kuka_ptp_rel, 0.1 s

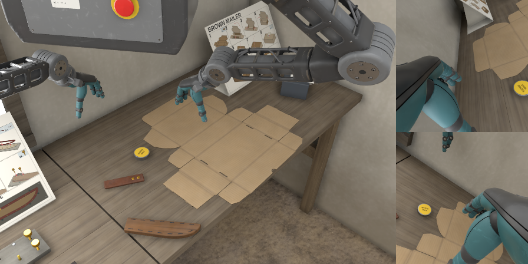R joints -1 59 -64 128 5 -39 29, 239 -121 250, 0 0 -100, 65 76 0, 96, tips 15 -12 123, 21 106 124, 4 106 125, -13 107 122. L joints -49 17 -8 127 3 -39 2, 242 201 230, 0 0 -100, -96 26 0, 96, tips 15 12 123, 21 -106 124, 4 -106 125, -13 -107 122. Torso joints 693. Base. Camera -703 -269 966, 76 10 -65, 14 -99 1

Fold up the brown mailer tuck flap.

R: PTP_REL {A1 0.06, A2 -0.03, A3 0.00, A4 -0.02, A5 0.06, A6 -0.01, A7 -0.04}
L: PTP_REL {A1 0.07, A2 0.02, A3 0.01, A4 -0.01, A5 0.03, A6 -0.03, A7 0.00}
SET_base({forward 25.0, left -20.8, turn_left 2.50})
